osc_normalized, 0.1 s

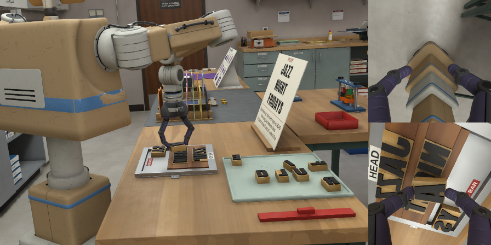R 312 -205 71, 1 -1 -100, -74 67 -1, 45, tips 0 -31 146, 0 31 146. L 299 299 117, 0 1 -100, 71 -70 0, 56, tips 0 37 146, 0 -36 147. Base. Camera -758 -905 467, 82 51 -25, 52 -86 -6

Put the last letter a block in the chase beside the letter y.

[-0.023, 0.136, -0.014, -0.001, 0.003, -0.124, 0.51, 0.000, 0.000, 0.000, 0.000, 0.000, 0.000, 0.000, 0.000, 0.000, -0.004, 0.000, 0.000, 0.11, 0.000, 0.000, 0.000, 0.000, 0.000, 0.000, 0.000, 0.000, 0.000]
